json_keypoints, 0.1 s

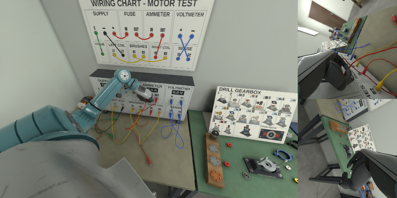R 374 -373 163, 30 -25 -92, 66 75 1, 11, tips 18 28 106, 17 66 108, 6 43 74. L 447 436 180, 35 17 -92, -45 89 0, 0, tips 21 -39 104, 19 -52 108, 7 -45 63. Base. Head 46 40. Camera 94 58 633, 53 55 -64, 72 -70 0
{"right": {"points": [337.7, -342.5, 273.0, 363.6, -384.7, 162.6, 384.0, -361.2, 162.8], "thumb": [17.9, 28.2, 106.4], "index": [17.4, 65.7, 107.8], "middle": [6.4, 43.0, 73.6]}, "left": {"points": [405.6, 415.3, 290.8, 442.8, 444.7, 180.1, 451.7, 426.8, 180.1], "thumb": [20.9, -38.8, 104.4], "index": [19.0, -52.4, 107.9], "middle": [6.6, -44.9, 62.8]}, "base": [0.0, 0.0, 0.000], "head": [0.798, 0.701]}

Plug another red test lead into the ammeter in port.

{"right": {"points": [340.0, -340.4, 272.9, 365.6, -382.9, 162.5, 386.1, -359.3, 162.7], "thumb": [18.4, 28.3, 106.7], "index": [17.4, 65.7, 107.1], "middle": [6.3, 43.3, 73.5]}, "left": {"points": [415.5, 426.4, 289.7, 452.4, 456.3, 179.1, 461.6, 438.3, 179.1], "thumb": [22.2, -62.5, 88.4], "index": [25.3, -28.2, 88.5], "middle": [6.6, -44.4, 62.8]}}
